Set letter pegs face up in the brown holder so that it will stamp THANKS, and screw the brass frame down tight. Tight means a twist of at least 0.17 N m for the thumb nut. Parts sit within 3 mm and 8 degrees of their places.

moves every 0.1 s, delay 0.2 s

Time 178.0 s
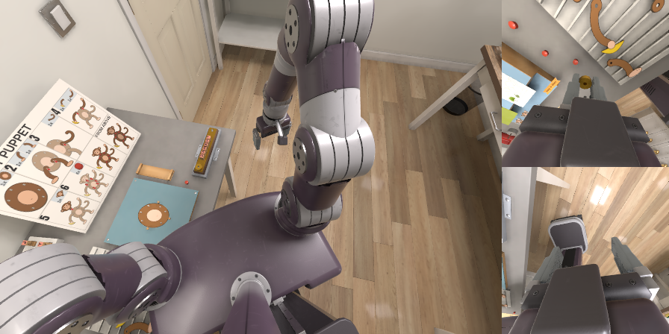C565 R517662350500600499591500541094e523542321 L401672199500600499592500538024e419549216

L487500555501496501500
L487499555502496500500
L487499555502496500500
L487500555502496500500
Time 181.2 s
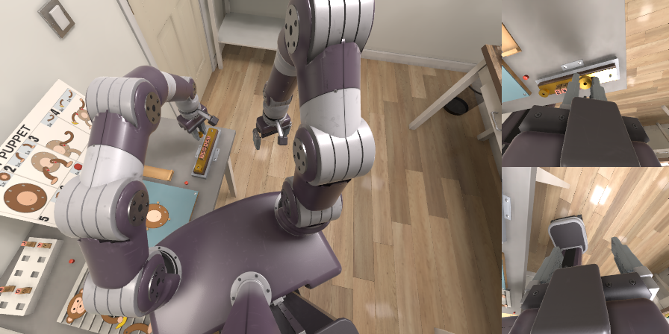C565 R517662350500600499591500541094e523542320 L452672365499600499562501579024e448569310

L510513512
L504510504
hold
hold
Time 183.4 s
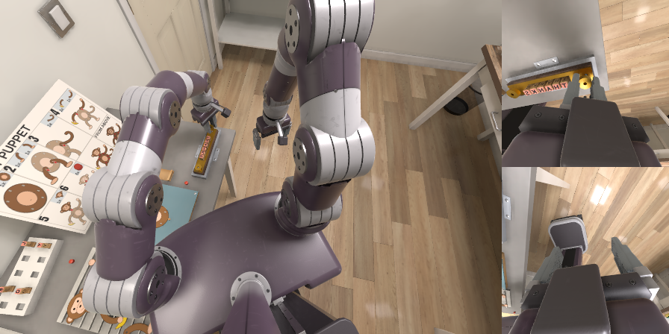C565 R517662350500600499591500541094e523542320 L459676374500600500560500580024e453580316

L499503499
L499504499
L500504498
L500504498
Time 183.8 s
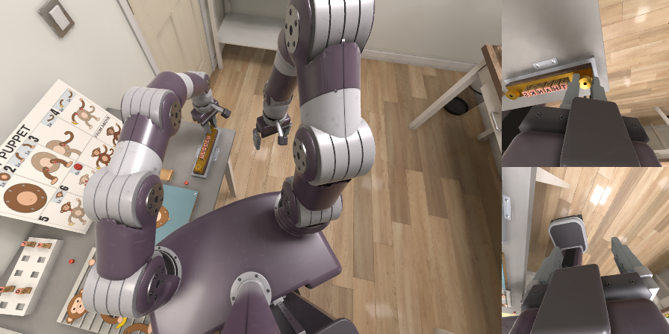C565 R517662350500600499591500541094e523542320 L459677375500600500560500580024e453581316

hold
hold
hold
hold
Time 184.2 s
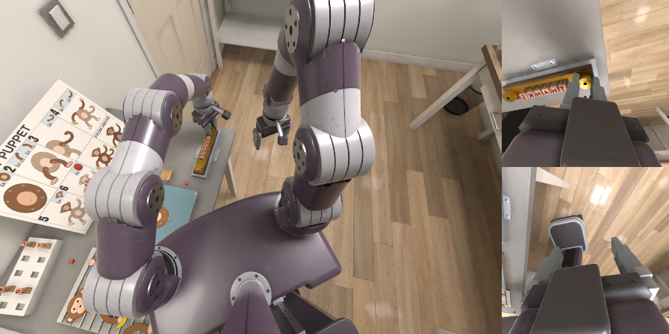C565 R517662350500600499591500541094e523542320 L459679374500600500559500580024e453582317

L499498498500521500500
L499498498500543500500
L499498498500552500500
L500498498500553500500
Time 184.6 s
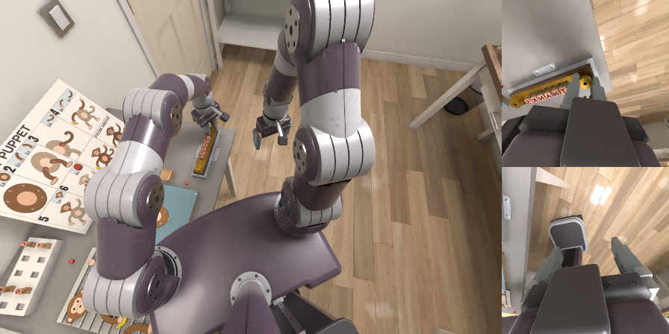C565 R517662350500600499591500541094e523542319 L459679374500600500575500566024e453582317

L500499499500553500500
L500499499500553500500
L499498499500553499500
L499498498500553499500
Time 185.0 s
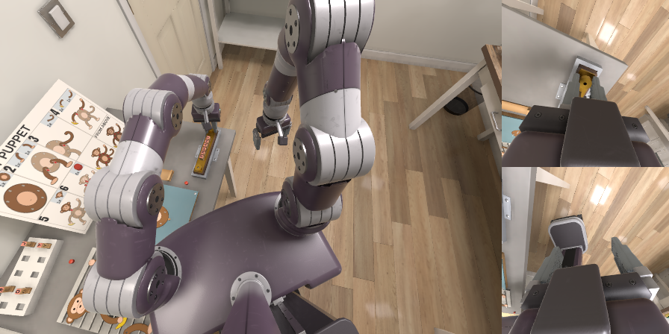C565 R517662350500600499591500541094e523542319 L459679374500600500600500503024e453582317

L499498498500553500500
L500498498500553500500
L500499498500553500500
L500499498500553500500
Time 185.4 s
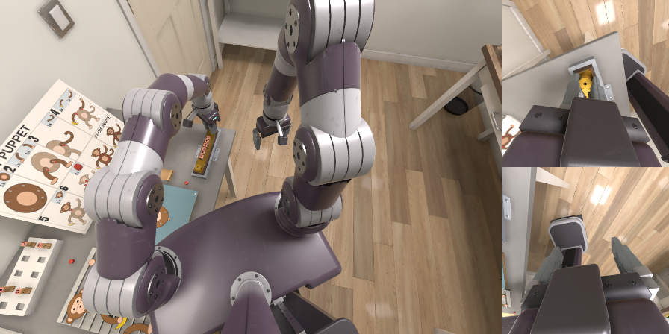C565 R517662350500600499591500541094e523542319 L459679374500600500565500424024e453582317

L499498498500553500500
L499498498500553500500
L500498498500553500500
L500498498500553500500
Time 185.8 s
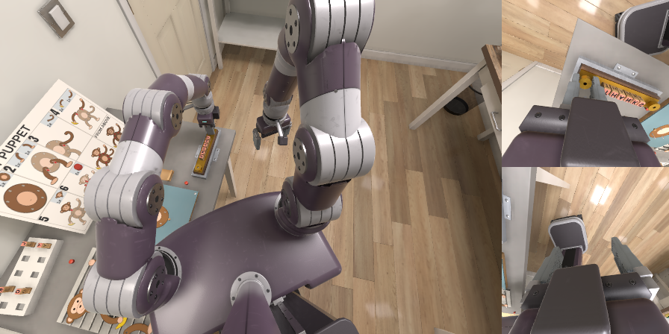C565 R517662350500600499591500541094e523542319 L459679374500600500492500400024e453582317

L499498498500553500500
L499498498499553500500
L499499498499553500500
L500499498500549500500
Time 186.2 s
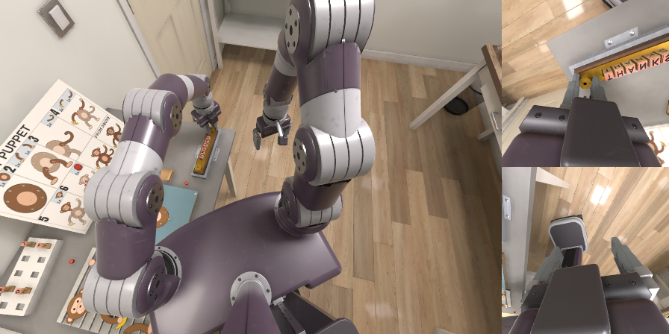C565 R517662350500600499591500541094e523542319 L459679374500600500424501436024e453582317

L500498498500531500500
hold
L499498498500502500500
hold
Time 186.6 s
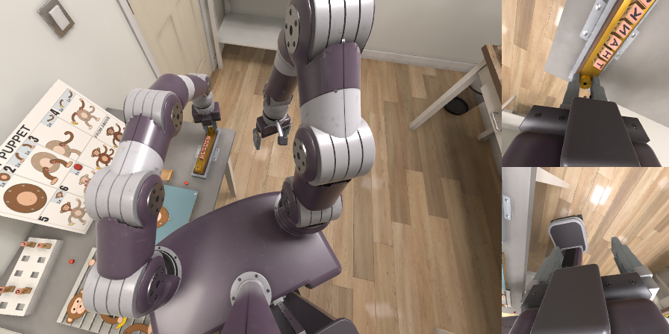C565 R517662350500600499591500541094e523542319 L459679374500600500401500487024e453583317

hold
L499499498500477500510
L500499498500454500509
L500499498500445500500
L500499499500445500500
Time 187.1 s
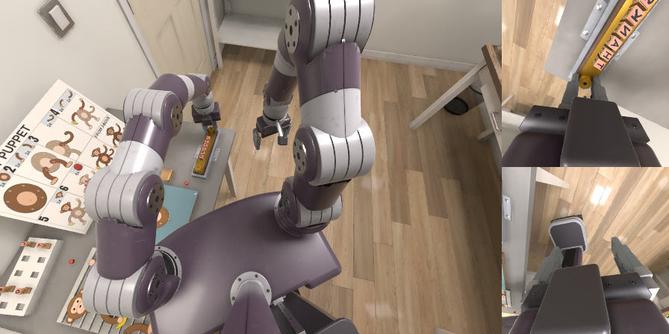C565 R517662350500600499591500541094e523542319 L459679374500600500403500475034e453583317

L499499499500445500500
L499499499500445500500
L500499499500445500500
L500499499500445500500
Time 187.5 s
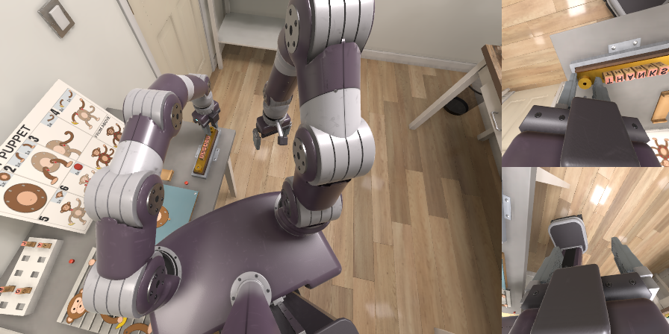C565 R517662350500600499591500541094e523542320 L459679374500600500452500412033e453582317

L500499498499445500500
L499499498499445500500
L499499499500445501500
L499499499500445501500
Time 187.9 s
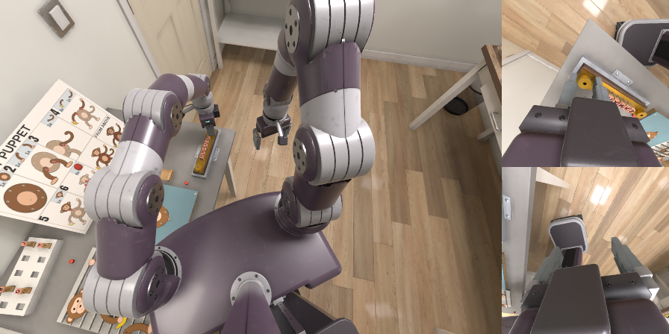C565 R517662350500600499591500541094e523542320 L459679374500600500532500405033e453583317

L500499499500445500500
L500499499500445500500
L500499498500445500500
L499499498500445500500
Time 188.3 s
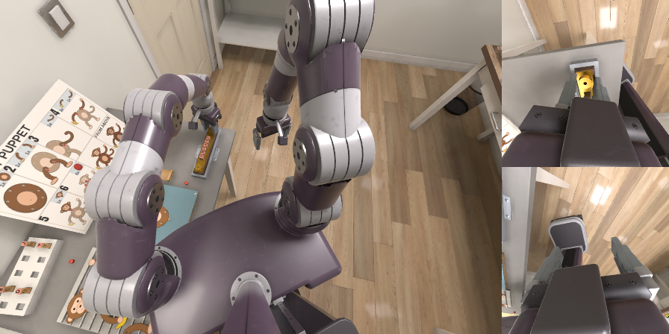C565 R517662350500600499591500541094e523542320 L459679374500600500591500459033e453583317

L499499499500445500500
L500500499500445500500
L500500499500445500500
L500499499500445500500
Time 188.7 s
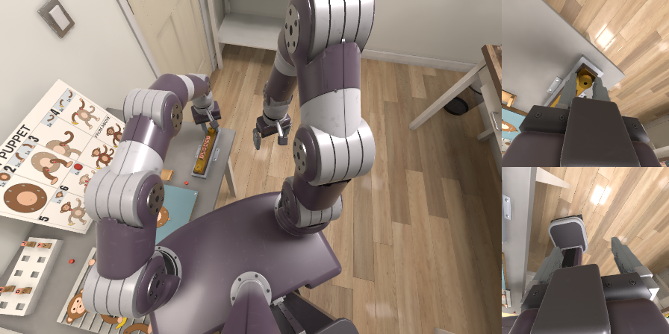C565 R517662350500600499591500541094e523542320 L458679374500600500592500539033e453583317

L499499499500445500500
L499499498500445501500
L499499498500445501500
L500499499501445500500
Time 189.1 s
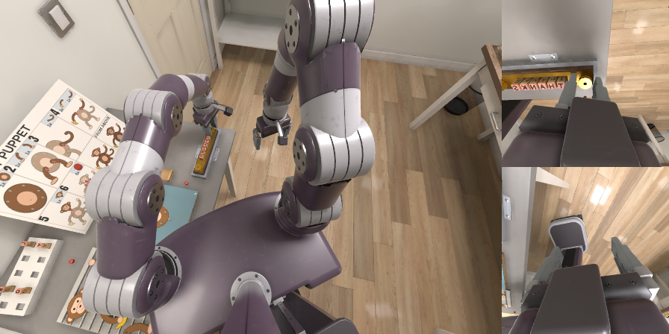C565 R517662350500600499591500541094e523542320 L459679374500600499534501594033e453583317

L500499499501445500500
L500499499500445500500
L500499499500445500500
L499499499500449500500
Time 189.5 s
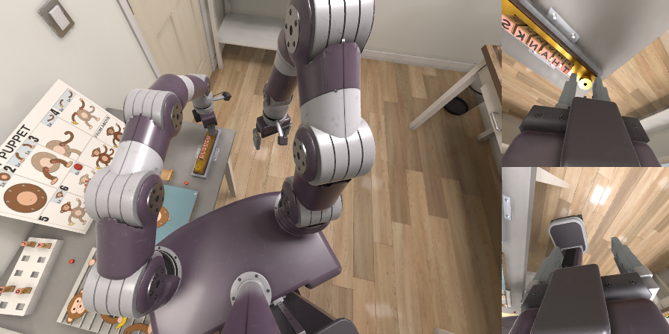C565 R517662350500600499591500541094e523542320 L459680374500600500454500589033e453583317

L499499498500468501500
hold
hold
L500499499500500500467
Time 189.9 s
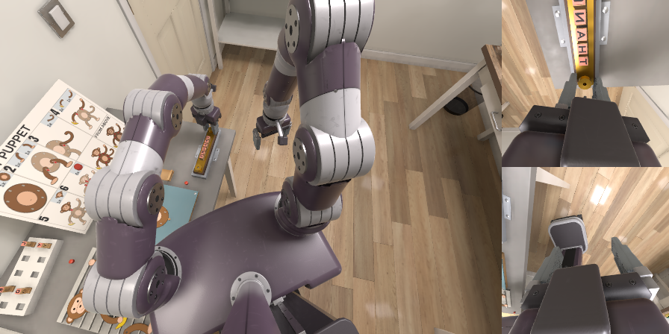C565 R517662350500600499591500541094e523542320 L458680374500600500408500540033e453583317

hold
hold
hold
L500499499500504499500
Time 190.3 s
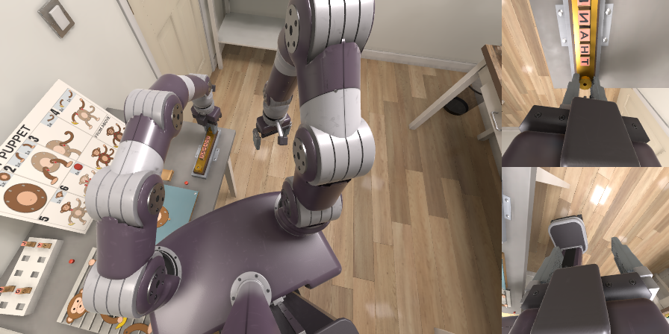C565 R517662350500600499591500541094e523542320 L459679374500600499408500538024e453583317

L500499499500523499500
L500499499501544500500
L500499499501553500500
L499499499500555499500
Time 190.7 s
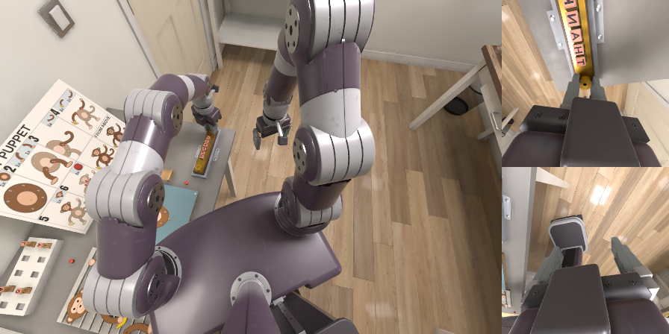C565 R517662350500600499591500541094e523542320 L459680374500600499419500559024e453583317

L499499499500555499500
L500499498500555500500
L500499498500555500500
L500499498500555499500
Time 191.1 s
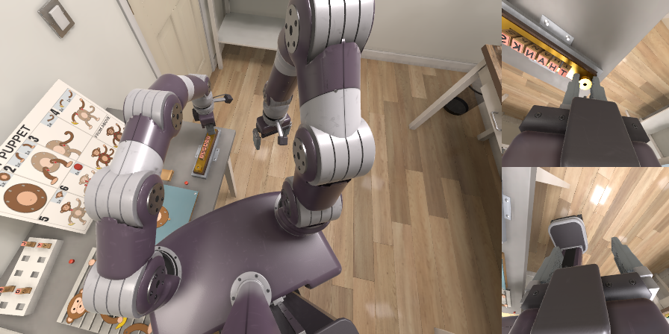C565 R517662350500600499591500541094e523542320 L458680375500600500488500599024e453583317

L500499498499555499500
L500499498499555500500
L499499498500555500500
L499499497500555500500
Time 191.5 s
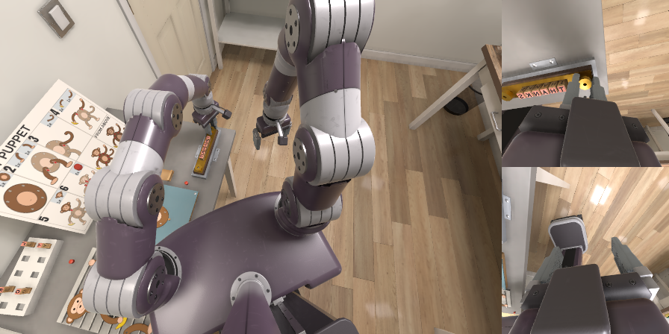C565 R517662350500600499591500541094e523542319 L459680374500600500556500583024e453583317

L499499497500555500500
L499499497500556500500
L499499497500555500500
L499499497500555500500
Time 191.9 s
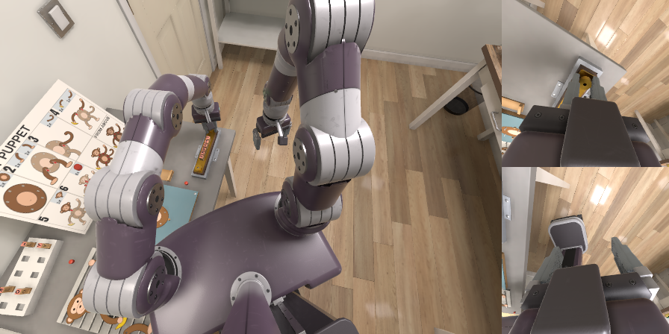C565 R517662350500600499591500541094e523542319 L459680374500600500600500505024e453583316

L500500497499555500500
L500500497499555500500
L499499497500555500500
L499499497500555500500
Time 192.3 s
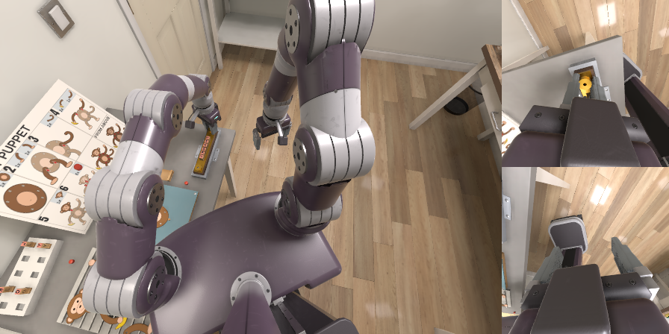C565 R517662350500600499591500541094e523542319 L459680375500600500571500430024e453583317

L499500498500555500500
L499499498500555500500
L499499498500555500500
L499500498500556500500
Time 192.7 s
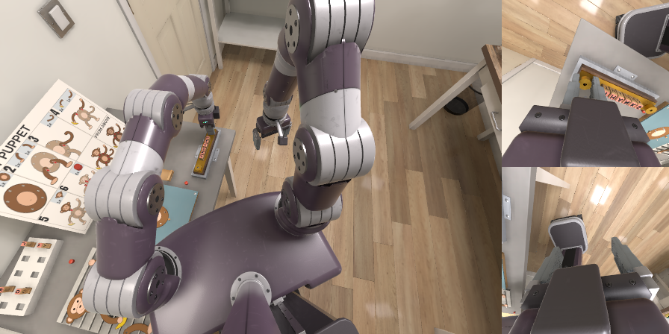C565 R517662350500600499591500541094e523542320 L459680375500600500497500400024e453583317

L499500498500556500500
L499500498500555500500
L499500499500555500500
L499500499500551500500
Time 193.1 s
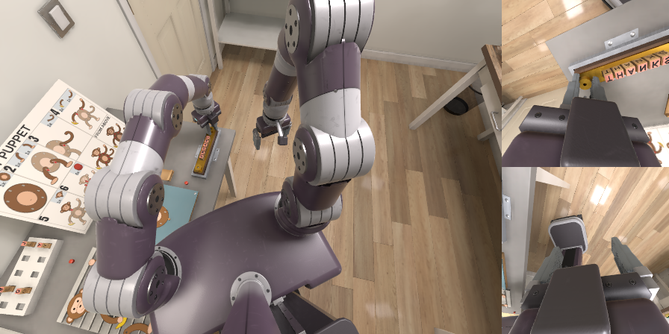C565 R517662350500600499591500541094e523542320 L459680374500600500425500434024e453583317

L500500499500532500500
L500499499500512500500
hold
hold
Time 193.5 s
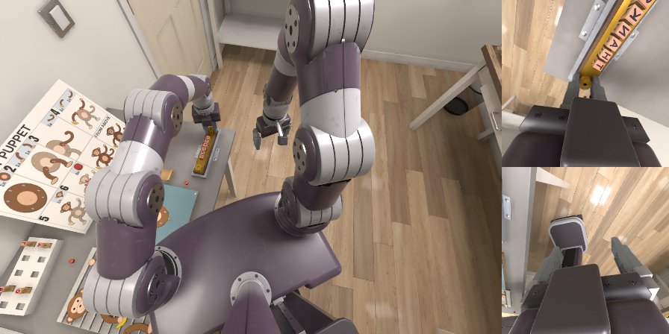C565 R517662350500600499591500541094e523542320 L459680375500600500401500488024e453583317

L500499499500477500510
L500499499500454500500
L500499499500445500500
L499499499500445500500
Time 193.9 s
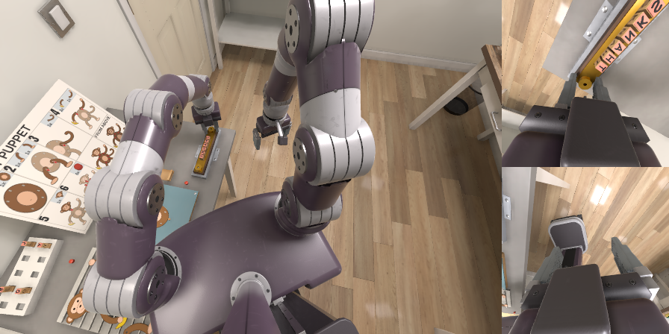C565 R517662350500600499591500541094e523542320 L459680374500600500403500476034e453583317

L499499499500445500500
L500499499500445500500
L500499498500445500500
L500499498500445500500
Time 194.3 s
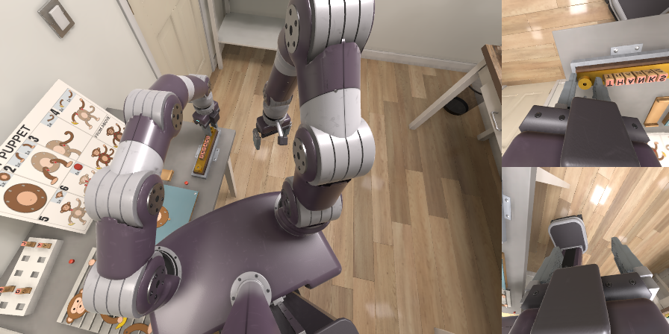C565 R517662350500600499591500541094e523542320 L459680375500600500461500408034e453583317

L499499499500445500500
L499499499500445500500
L499499499500445500500
L500499499500445500500
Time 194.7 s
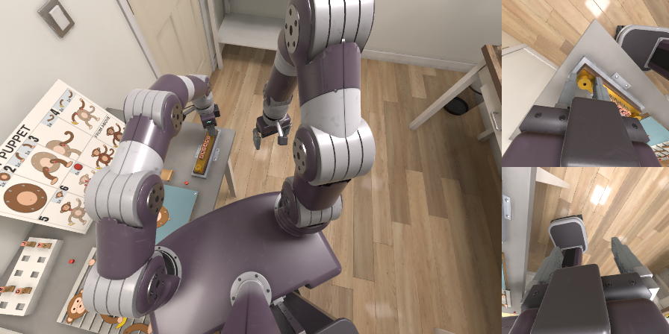C565 R517662350500600499591500541094e523542320 L459680374500600500531500405034e453583317

L500499499500445500500
L500499498500445500500
L499499498500445500500
L499499499500445500500
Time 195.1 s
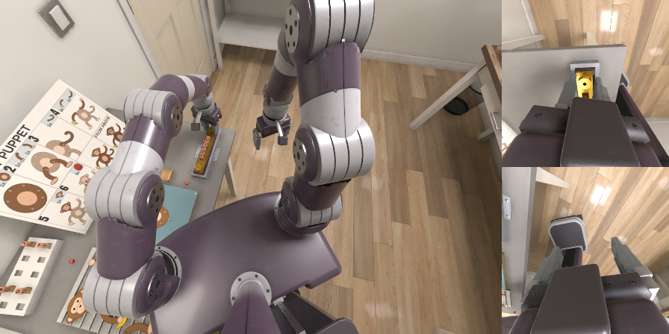C565 R517662350500600499591500541094e523542320 L459680375500600500595500468034e453583317

L499499499500445500500
L500499499501445500500
L500499498501445500500
L500499498500445500500
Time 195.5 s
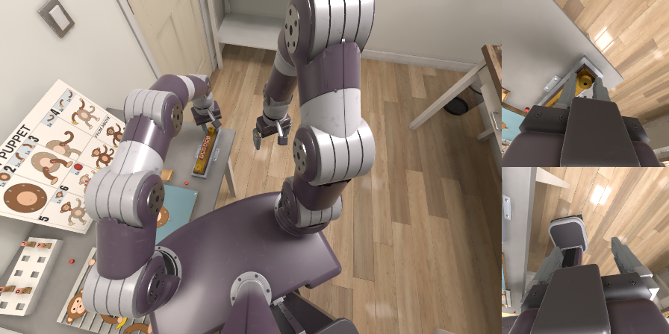C565 R517662350500600499591500541094e523542320 L458680374500600500588500548034e453583317

L499499499500445500500
L499499499500445500500
L499499499500445500500
L500499499500445500500
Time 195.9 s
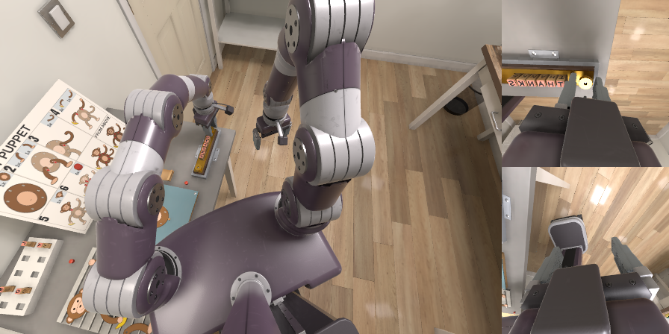C565 R517662350500600499591500541094e523542320 L459680374499600500535500594034e453583317

L500499499500445500500
L500499498501445500500
L499499498501445500500
L500499499500449500500
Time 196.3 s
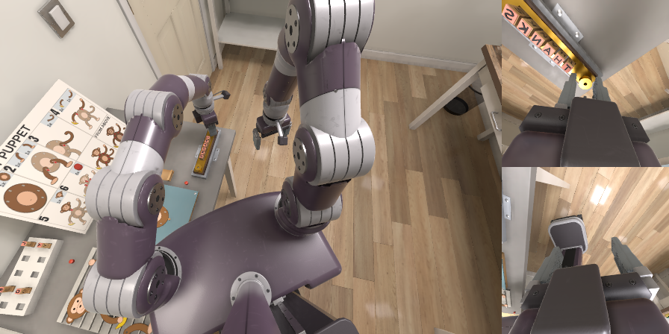C565 R517662350500600499591500541094e523542320 L459680374500600499455501589034e453583317

L500499499500468500500
L500499499500488500500
hold
L499499499500501500466
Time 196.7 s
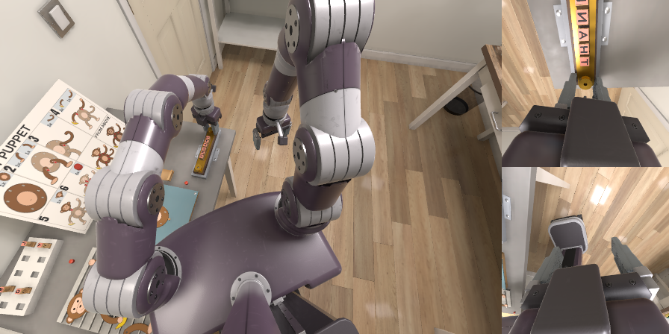C565 R517662350500600499591500541094e523542320 L459680374500600500409500541034e453583317

hold
hold
hold
L500499498500504500500
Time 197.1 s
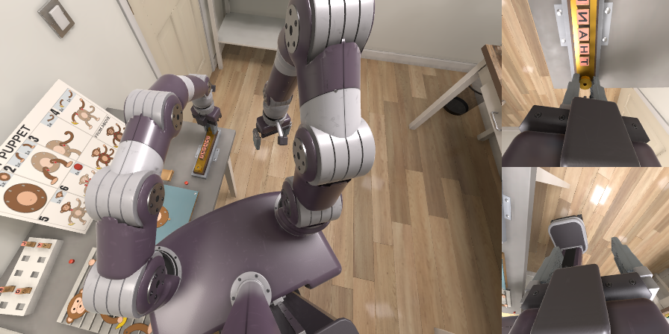C565 R517662350500600499591500541094e523542320 L458680374500600500408500539024e453583317

L500499498500523500500
L500499498500543500500
L500499498500553500500
L499499498500555500500
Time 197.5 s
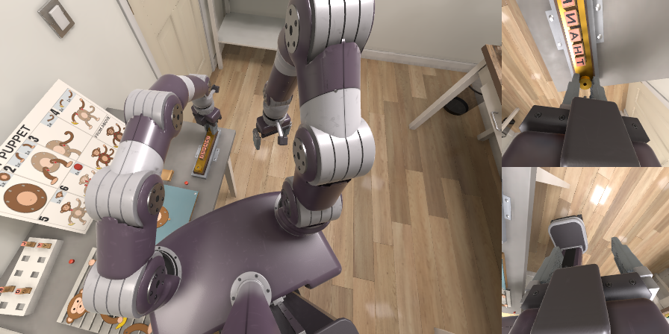C565 R517662350500600499591500541094e523542320 L459680374500600500420500560024e453583317

L499499498500555500500
L499499498500555500500
L499499498500555500500
L499499498500555500500
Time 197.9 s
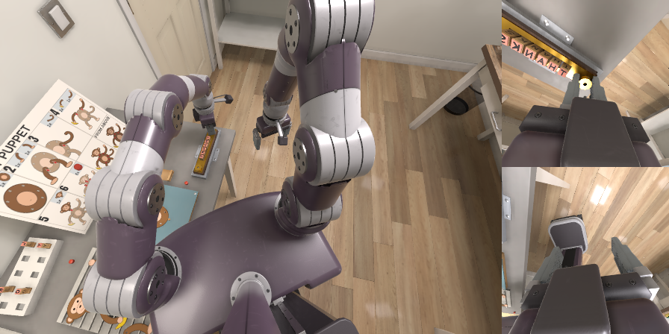C565 R517662350500600499591500541094e523542319 L459680374499600500488500599024e453583317

L499499498500555500500
L499499498500555500500
L499499498500555500500
L499499498500555500500
